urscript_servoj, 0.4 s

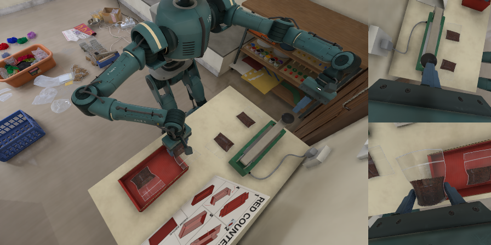R joints 79 77 -80 115 85 -87 37, 401 -360 113, 7 0 -100, 2 -100 0, 71. L joints 93 13 -74 39 103 -91 -62, 630 83 229, 0 -46 -89, -100 -1 1, 0. Torso joints 357. Base. Camera 597 -526 779, -35 35 -87, 67 74 3
servoj([1.3799, 1.3495, -1.3941, 2.0108, 1.4821, -1.5244, 0.6426]) # right
rq_move(92) # right
servoj([1.6174, 0.2342, -1.2831, 0.6752, 1.8019, -1.5820, -1.0781]) # left
rq_move(255) # left
set_torso([0.357])
set_base([0.000, 0.000, 0.0000])

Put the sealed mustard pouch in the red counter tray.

servoj([1.3383, 1.5402, -1.3711, 1.9203, 1.5319, -1.4855, 0.3636]) # right
rq_move(93) # right
servoj([1.6165, 0.2344, -1.2836, 0.6743, 1.8017, -1.5817, -1.0788]) # left
set_base([0.000, 0.000, -0.0002])
